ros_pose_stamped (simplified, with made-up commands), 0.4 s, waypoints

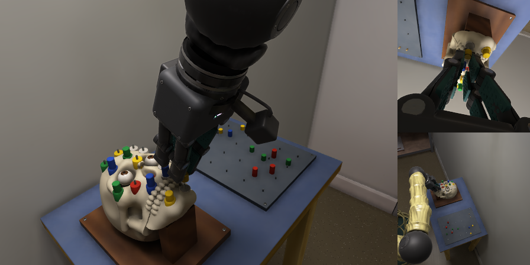R 512 107 181, 42 9 -90, -21 98 0, 10. Camera 240 244 414, 71 -46 -54, -57 -82 -5
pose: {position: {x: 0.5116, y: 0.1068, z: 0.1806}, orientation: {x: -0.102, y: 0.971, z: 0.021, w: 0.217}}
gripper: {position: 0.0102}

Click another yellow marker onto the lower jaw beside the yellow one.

pose: {position: {x: 0.5113, y: 0.1081, z: 0.1725}, orientation: {x: -0.100, y: 0.971, z: 0.022, w: 0.216}}
gripper: {position: 0.0000}
